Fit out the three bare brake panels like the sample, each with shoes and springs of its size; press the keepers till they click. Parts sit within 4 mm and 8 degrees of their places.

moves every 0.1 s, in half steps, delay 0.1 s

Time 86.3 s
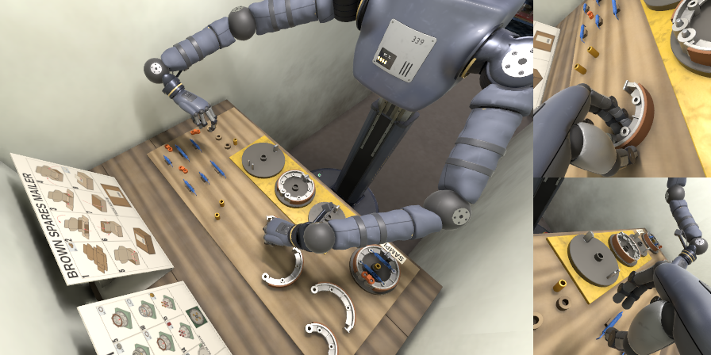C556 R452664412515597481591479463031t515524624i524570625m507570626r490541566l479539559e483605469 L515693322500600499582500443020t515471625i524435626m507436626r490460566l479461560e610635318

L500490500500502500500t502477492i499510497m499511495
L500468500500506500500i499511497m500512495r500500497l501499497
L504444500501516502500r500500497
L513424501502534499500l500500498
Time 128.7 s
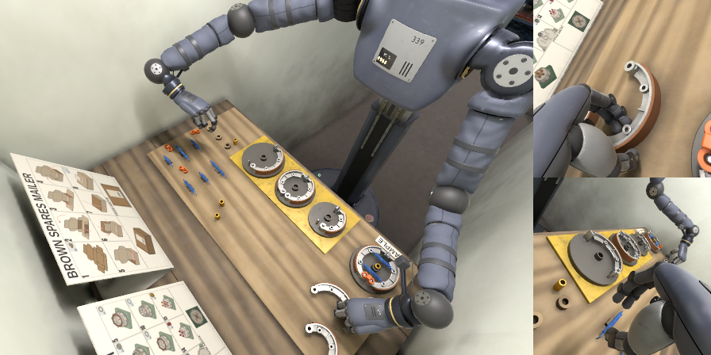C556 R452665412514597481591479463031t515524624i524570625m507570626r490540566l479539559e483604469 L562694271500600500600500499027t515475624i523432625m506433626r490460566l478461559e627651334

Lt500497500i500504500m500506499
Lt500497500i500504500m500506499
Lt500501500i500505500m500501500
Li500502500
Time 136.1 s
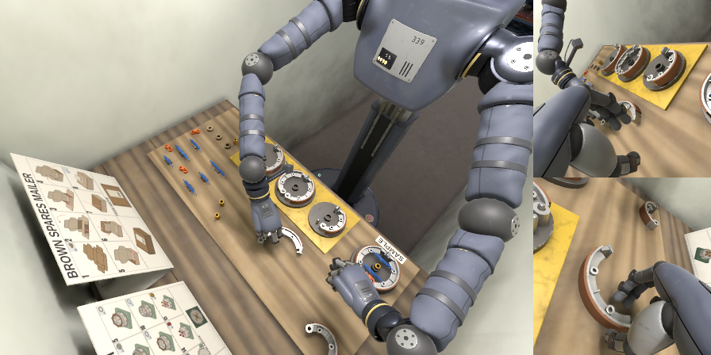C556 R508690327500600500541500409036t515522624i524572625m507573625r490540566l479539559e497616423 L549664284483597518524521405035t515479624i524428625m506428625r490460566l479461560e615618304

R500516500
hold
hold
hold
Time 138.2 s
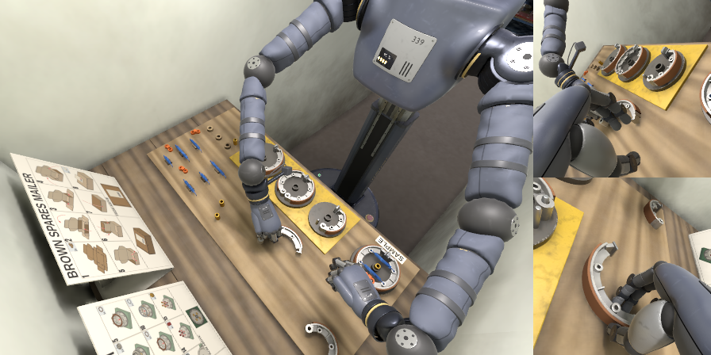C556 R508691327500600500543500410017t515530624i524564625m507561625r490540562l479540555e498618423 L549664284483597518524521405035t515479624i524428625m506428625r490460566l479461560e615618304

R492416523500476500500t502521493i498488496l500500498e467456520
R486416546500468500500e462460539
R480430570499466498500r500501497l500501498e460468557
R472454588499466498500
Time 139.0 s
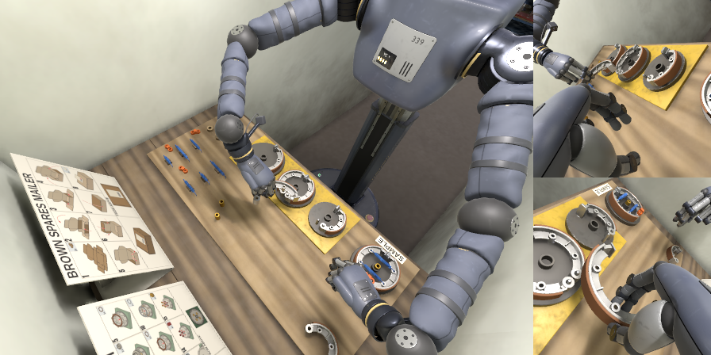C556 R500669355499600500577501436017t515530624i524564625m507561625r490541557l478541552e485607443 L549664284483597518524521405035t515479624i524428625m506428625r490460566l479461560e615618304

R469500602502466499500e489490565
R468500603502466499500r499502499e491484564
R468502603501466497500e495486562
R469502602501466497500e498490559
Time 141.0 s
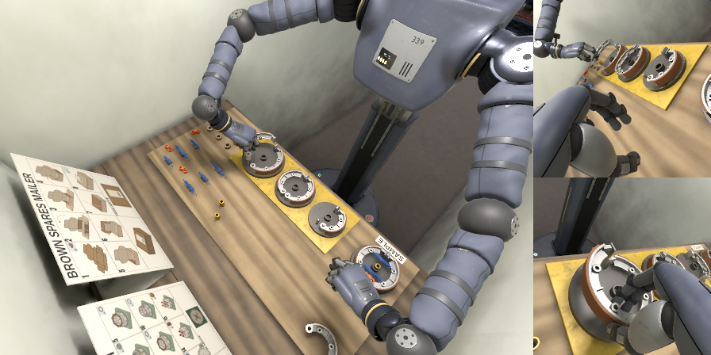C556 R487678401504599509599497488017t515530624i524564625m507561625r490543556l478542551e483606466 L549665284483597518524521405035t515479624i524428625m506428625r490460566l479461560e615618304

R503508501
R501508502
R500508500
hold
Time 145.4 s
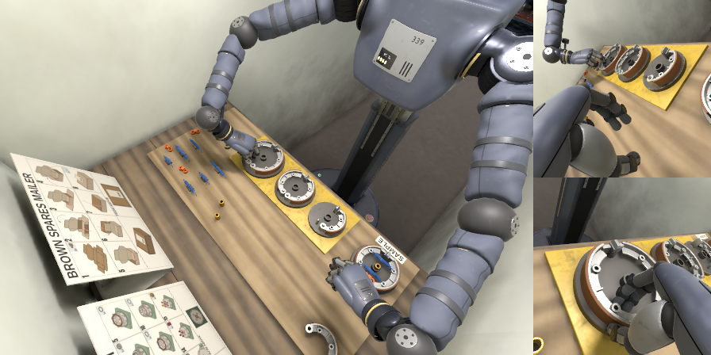C556 R487688401505599509598497483017t514530624i523563625m506562626r490543556l478542551e485610464 L549664284483597518524521405035t515479624i524428625m506428625r490460566l479461560e615618304

Rt499500500i500499500m500499500 L487502505497482499500
Rt500498500i500501500m500501500 L480502508497468499500
Rt500498500i500503500m500503500 L475504508499458498500
R500492500t500497500i500504500m500504500 L472504507499454496500
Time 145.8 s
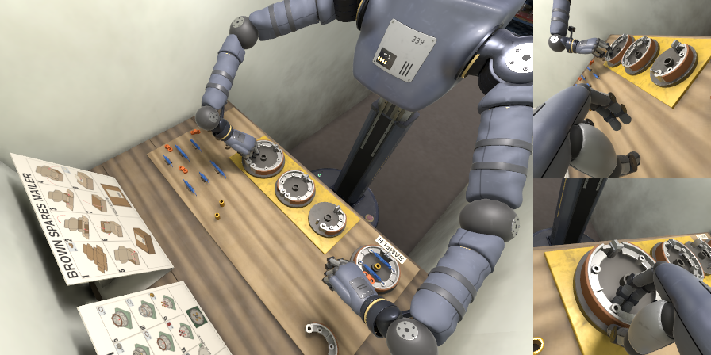C556 R487688401505599509598497483020t514528624i523564625m506562626r490543556l478542551e485610464 L547665285482597514536520409035t515479624i524428625m506428625r490460566l479461560e619621305

R500480500t501496500i500505500m500507500r500499502l500499501 L472504507499452496500
R500470500t501496500i500503500r501497503l501497503 L474504506499450496500
R500464500t501498500r500499505l500499504 L477506502499450496500
R500460500r500499503l501499503 L478504500499450496500
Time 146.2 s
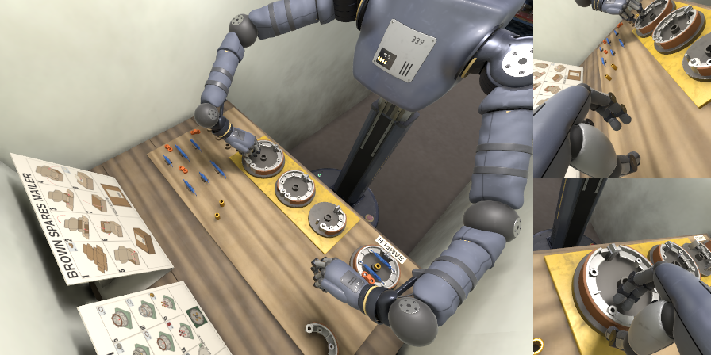C556 R487685402505599509598497483030t514524624i523569625m506569626r490542557l478540552e484609465 L541666286482598507566517427035t515479624i524428625m506428625r490460566l479461560e626627308

R494458502497502499500r500501505l500501504 L480504497499450496500
R475452508491508495500r500499505l501499504 L481504495499450498500
R454446514486512493500r500499505l501499504 L482504492501450497500
R433454522486514493500 L486504491500452496500
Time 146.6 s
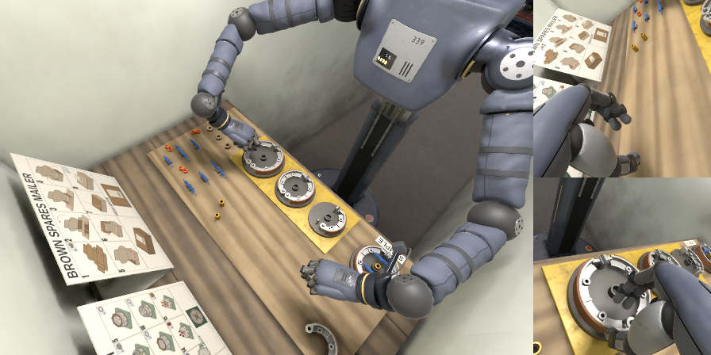C556 R485675402507600506598495480031t515524624i523569625m506570626r490541563l478540557e484605469 L536667285483599499589515457035t515479624i524428625m506428625r490460566l479461560e632631310

R420466525486514493500l500500501e498482516 L487504488500452496500
R413478526484514493500e498488505 L488506485501450497500
R411484526484516493500e499494498 L489508483503450497500
R420488525485514495500 L493508481503450497500
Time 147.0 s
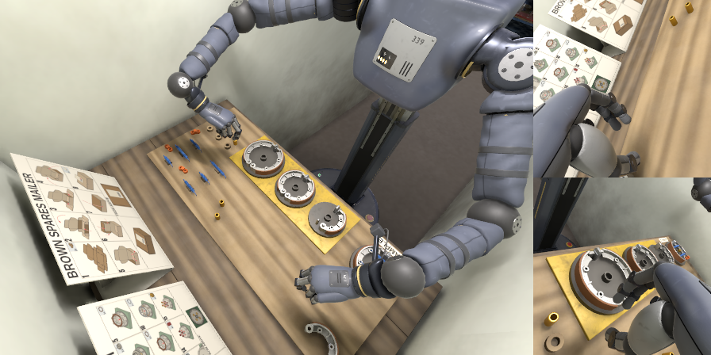C556 R469667407512599494595487471031t515524624i523569625m506570626r490540566l479539559e483602473 L533668282488599494599512492035t515479624i524428625m506428625r490460566l479461560e634634312

R431488521488512496500 L496508480503450497500
R448490516490508497500 L498508477503450497500
R463494510493506498500 L499510475503450497500
R481498505 L502512473503450497500
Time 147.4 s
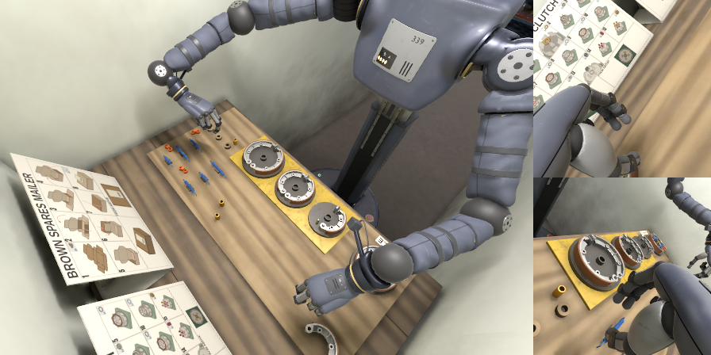C556 R455665411515597483591480464031t515524624i523569625m506570626r490540566l478539559e483602470 L532670278493599493595509528035t515479624i524428625m506428625r490460566l479461560e632637315

L504512473503450497500
R500500500 L506514472504450499500
R500500500500500500500 L508514471504450499500
L509516473504450499500
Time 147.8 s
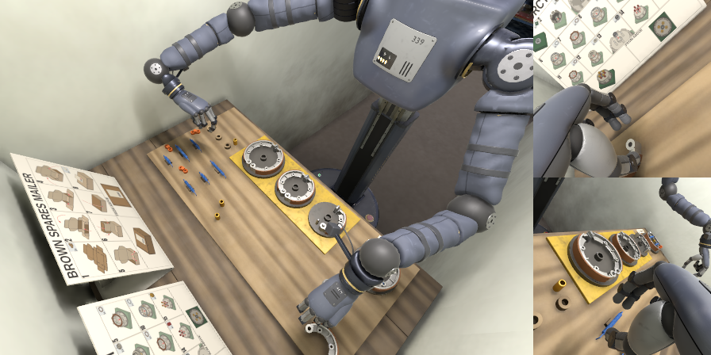C556 R452664412515597481591479463031t515524624i523569625m506570626r490540566l478539559e482602468 L533673272497600494579506562035t515479624i524428625m506428625r490460566l479461560e627640319

L509516473504452499500
L511518474504452499500
L514518475504452500500
L515518477504456500500
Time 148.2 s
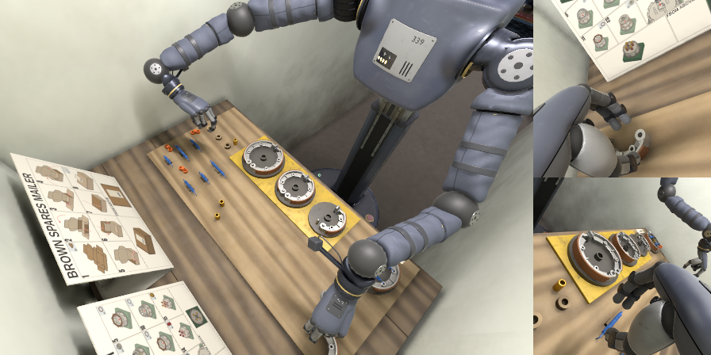C556 R452664412515597481591479463031t515524624i523569625m506570626r490540566l478539559e483602468 L535676266500600497551503586035t515479624i524428625m506428625r490460566l479461560e620642322

L512516482503460501500
L510520487502470499500
L507522491502480499500
L504514494500488500500
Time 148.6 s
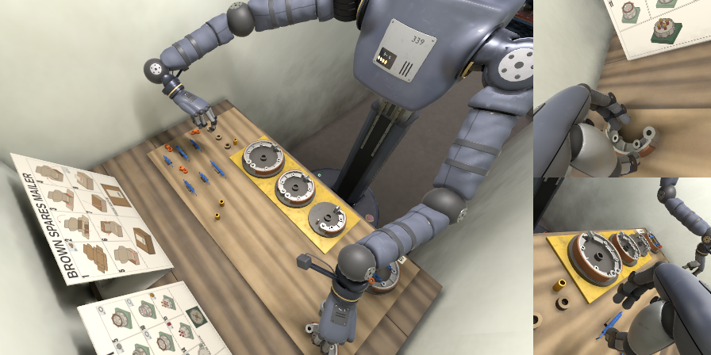C556 R452664412515597481591479463031t515524624i523569625m506570626r490540566l478539559e482602468 L538680262500600500524500597035t515479624i524428625m506428625r490460566l479461560e615642325

hold
hold
hold
L499514503
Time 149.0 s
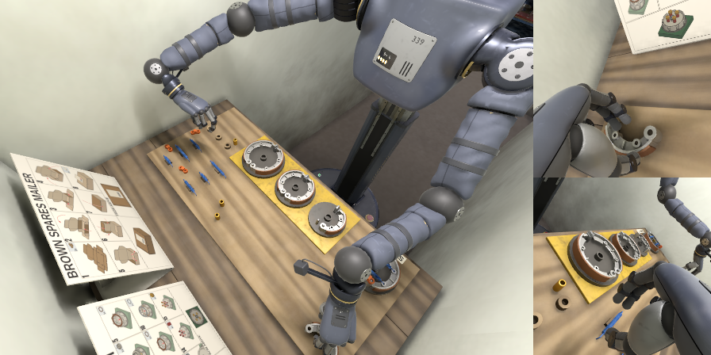C556 R452664412515597481591479463031t515524624i523569625m506570626r490540566l478539559e483602468 L538682261500600500519500598035t515479624i524428625m506428625r490460566l479461560e614642325

L500528504
L500532504
L499528503
L499528503e502500499
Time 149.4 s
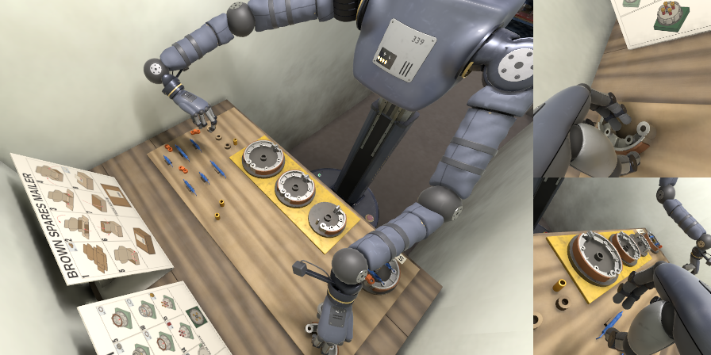C556 R452665412515597481591479463031t515524624i523569625m506570626r490540566l478539559e482602468 L538688262500600500519500598035t515479624i524428625m506428625r490460566l479461560e614643326

L499526503502502499500
L502522499
L500516500500500500500
hold
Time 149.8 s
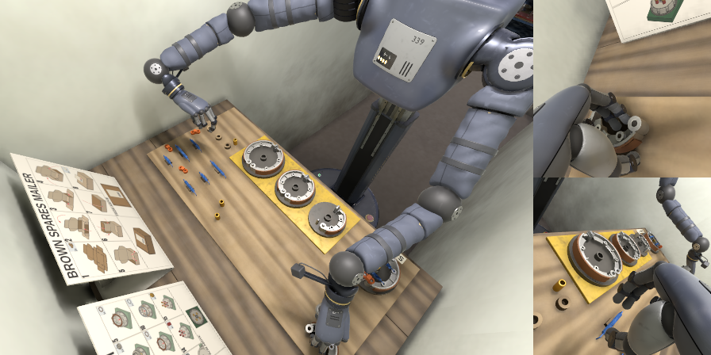C556 R452664412515597481591479463031t515524624i523569625m506570626r490540566l478539559e482602468 L538693262500600500520500598035t515479624i524428625m506428625r490460566l479461560e613643326

L501502502
hold
hold
Lt500496500i499504500m500504500
Lt500495500m500505500
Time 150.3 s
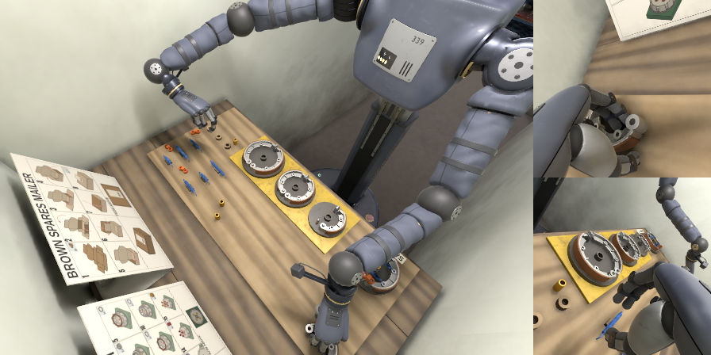C556 R452664412515597481591479463031t515524624i523569625m506570626r490540566l478539559e482602468 L538693262500600500519500598035t515479624i524428625m506428625r490460566l479461560e613643327

Li500504500m500505500
Lt500496500i500504500m500505500
Lt500496500i500504500m500505500
Lt500496500i500504500m500505500
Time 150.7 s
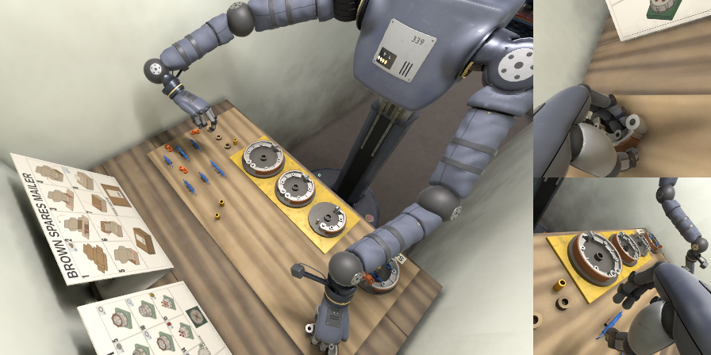C556 R452664412515597481591479463031t515524624i523569625m506570626r490540566l478539559e482602468 L538693262500600500519500598026t515474624i524433625m506433625r490460566l479461560e613643327

Lt500496500i500504500m500503500
L500500500t500501500i500504500m500500499
Lt500499500i500501500m500502499
Lt500490497i499503499m500506498r500500499l500499499
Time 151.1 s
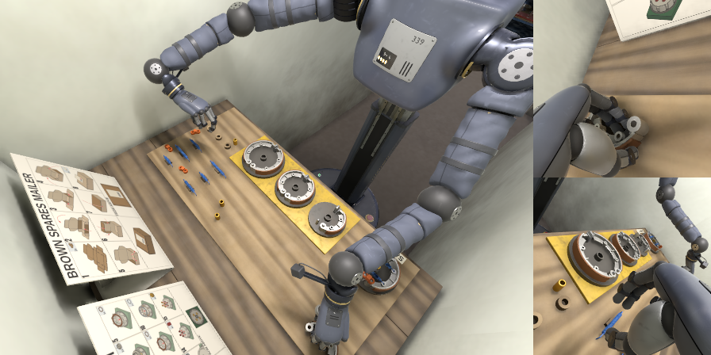C556 R452664412515597481591479463031t515524624i523569625m506570626r490540566l478539559e483602468 L538693262500600500519500598021t515472625i524437626m506436626r490460566l479461560e613643327

Lt501480494i499506498m500509497r500500497l501500497
Lt502475492i499509497m500511496
L500496500t502477492m499511495r500500497l501500497
L500482500i499510496m499512495r500500497l501500497
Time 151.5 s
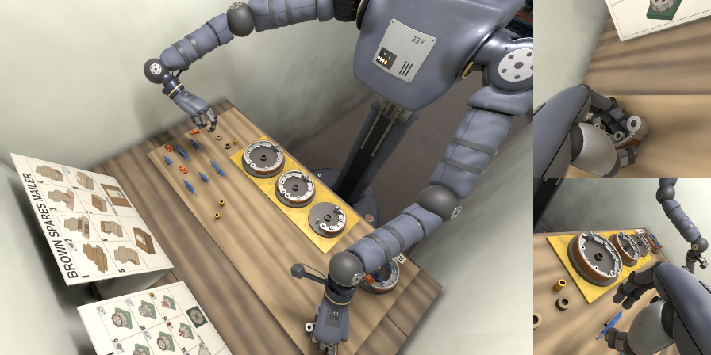C556 R452665412515597481591479463031t515524624i523569625m506570626r490540566l478539559e482602468 L538694262500600500519500598018t516470624i524438625m507437625r490460564l479461558e613643327

L500462500500496500500t501481494i498508497m499511496r500500497
L500438504500486500500t501485496i499507498m500509497r500500497l500500498
L499420513500478500500t501484495m500510496r500500497l500500498
L494416535500472500500t501481494i499509498m500511496l500500498
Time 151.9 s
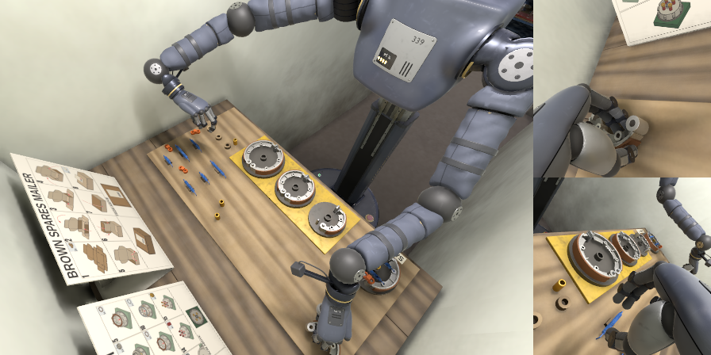C556 R452664412515597481591479463031t515524624i523569625m506570626r490540566l478539559e482602468 L538686262500600500515500599018t515470624i523438625m506436626r490460561l479461555e613643326

L493426554500470500500t502479493i498510497m499512495r500499497l500499498
L491448575500470500500t502478492m499513494
L490472588500470500500l500499499
L488498595501470497500r499499499l500499499
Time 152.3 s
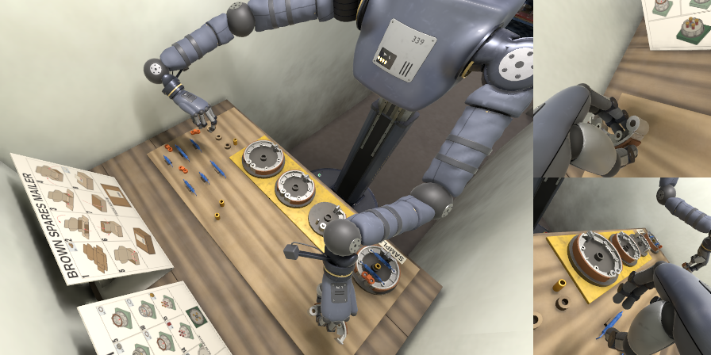C556 R452665412515597481591479463031t515524624i523569625m506570626r490540566l478539559e483602468 L537671273499600500494500600017t515470624i523438625m506437626r491460557l479460552e608643330

L489518592501470497500
L488544580500470500500e480518549
L492564561500472500500r500498499l500499499
L496574538502476499500
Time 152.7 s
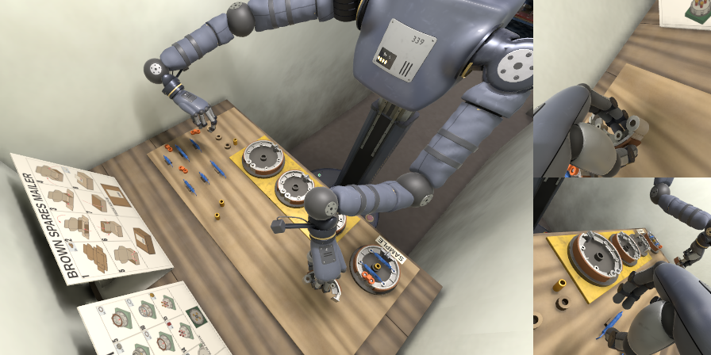C556 R452665412515597481591479463031t515524624i523569625m506570626r490540566l478539559e482602468 L535674292499600500472500596017t516469624i523438625m507437626r490459557l478459551e603647340

L498572518502480499500
L500558506500488500500
L501540502
L500524500
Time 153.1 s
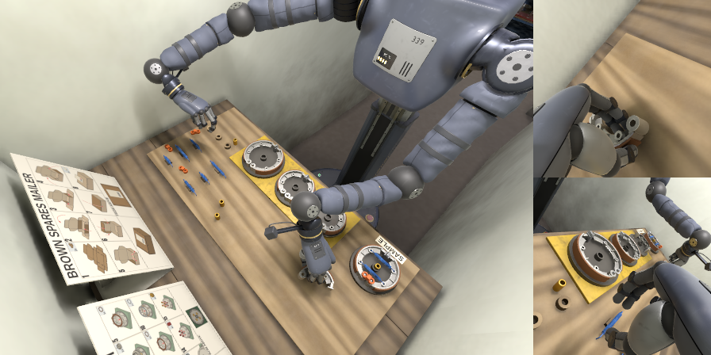C556 R452665412515597481591479463031t515524624i523569625m506570626r490540566l478539559e482602468 L534689297500600500458500591017t516469624i523438625m507437626r490457556l478458551e600649347

L500512500
L502506499
L500504500
hold
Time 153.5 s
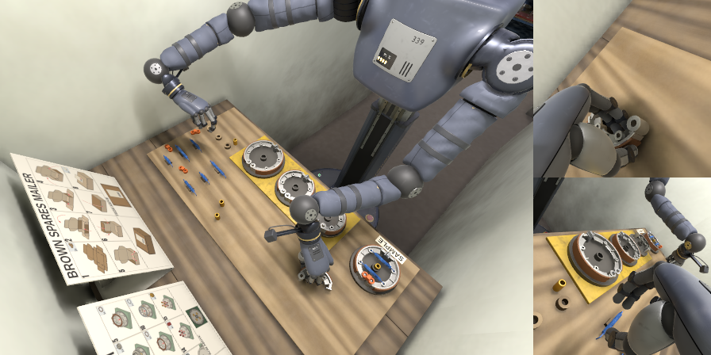C556 R452664412515597481591479463031t515524624i523569625m506570626r490540566l478539559e482602468 L534693297500600500458500591017t516470624i523438625m507437625r490457556l478458551e600649347

L500500500
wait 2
Lt500489497i500505499m499506498
Lt499500500i500501500m500501500
Lt500501500i500498500m500499500
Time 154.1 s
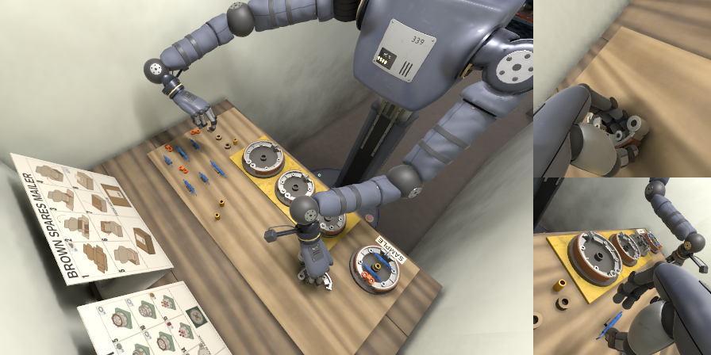C556 R452665412515597481591479463031t515524624i523569625m506570626r490540566l478539559e482602468 L534693297500600500458500591017t516470624i523438625m506437625r490457556l478458551e600649347

Lt500502500i500497500m500497500
Lt500503500i500496500m500496500
Lt500507500i500492500m500492500r500501502l500501501
Lr500503503l501502505
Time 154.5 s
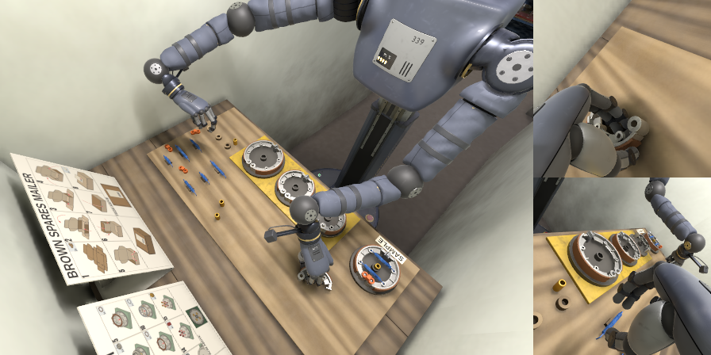C556 R452665412515597481591479463031t515524624i523569625m506570626r490540566l478539559e482602468 L534693297500600500458500591023t516473625i523435625m506434626r490457556l478458551e600649347

Lt500504500i500495500r500502506l500501504
Lr500501504l501502504
Ll500501504
Lr500499504l501501504
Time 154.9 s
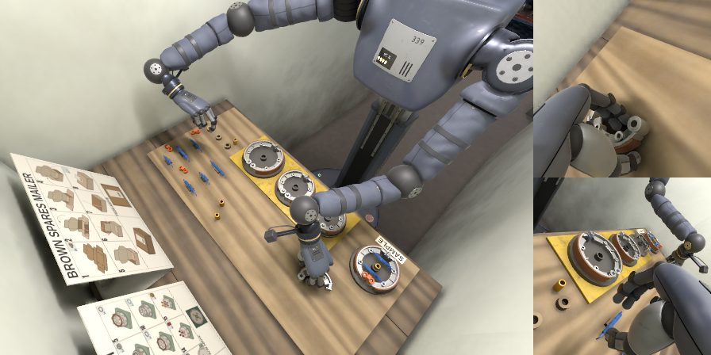C556 R452664412515597481591479463031t515524624i523569625m506570626r490540566l478539559e482602468 L534693297500600500458500591036t515479625i523428625m506427626r490460561l478460555e600649347

Ll500499503
L500494500l501500502
L500486500r500500502l500500501
L500476500r500501501
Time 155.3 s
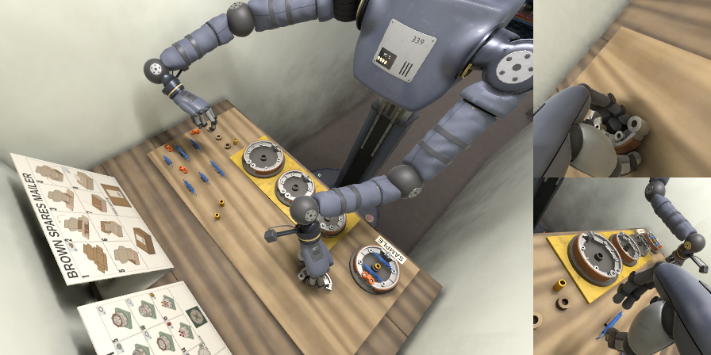C556 R452664412515597481591479463031t515524624i523569625m506570626r490540566l478539559e482602468 L534693297500600500458500591036t515479625i523428625m506427626r490459565l479461559e600649347

L502468499
L500466500500502500500
L500470500500508500500
L500478500500520500500
